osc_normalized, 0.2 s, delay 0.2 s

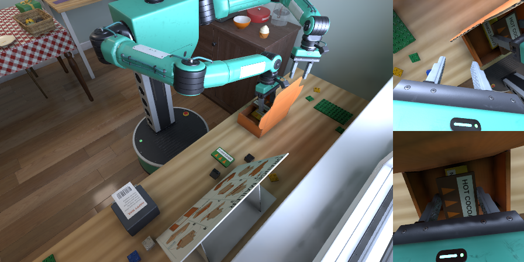R 559 217 100, 22 1 -98, 1 -100 0, 68. L 579 383 191, 12 -20 -97, -64 -77 8, 50. Base. Camera 921 -489 804, -50 40 -77, 64 77 -2

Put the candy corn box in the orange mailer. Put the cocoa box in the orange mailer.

[0.014, -0.001, -0.135, -0.001, 0.001, 0.007, -0.10, 0.000, 0.000, 0.000, 0.000, 0.000, 0.000, 0.08, 0.000, 0.000, 0.000]
